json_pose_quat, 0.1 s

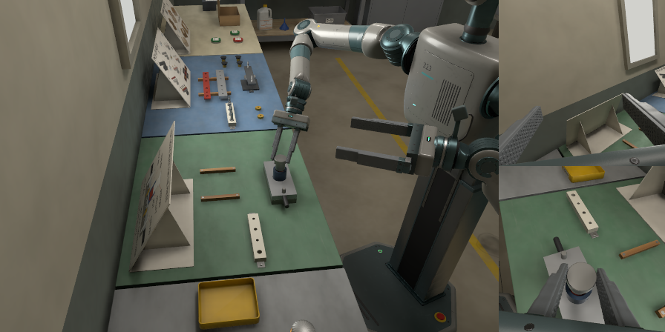R 496 -259 980, 50 47 -72, 68 -73 0, 45. L 585 185 1363, 66 -74 -7, -75 -66 -5, 128. Base. Camera 1071 744 1829, -33 -72 -61, -91 41 0
{"right": {"position": [0.496, -0.259, 0.980], "rotation": [0.137, -0.864, -0.340, -0.345], "gripper": 0.045}, "left": {"position": [0.585, 0.185, 1.363], "rotation": [0.263, 0.661, -0.315, 0.628], "gripper": 0.128}, "base": [0.000, 0.000, 0.000]}

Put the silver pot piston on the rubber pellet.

{"right": {"position": [0.495, -0.259, 0.975], "rotation": [0.138, -0.864, -0.340, -0.345], "gripper": 0.035}, "left": {"rotation": [0.264, 0.661, -0.315, 0.628]}}
